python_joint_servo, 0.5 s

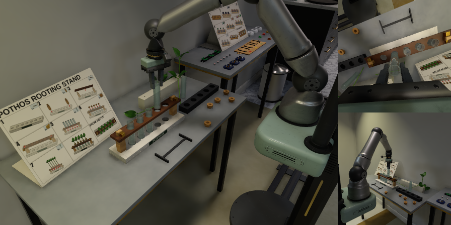R joints -21 34 10 86 -6 60 48, 547 265 1013, -1 0 -100, 27 96 0, 29. Torso joints 538. Camera -62 992 1523, 49 -66 -57, -80 -60 0
arm.servo_j([-0.362, 0.592, 0.171, 1.509, -0.106, 1.054, 0.834])
arm.gripper.move(0.029)
torso.move(0.538)

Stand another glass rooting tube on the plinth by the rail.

arm.servo_j([-0.362, 0.606, 0.168, 1.527, -0.108, 1.021, 0.834])
arm.gripper.move(0.019)
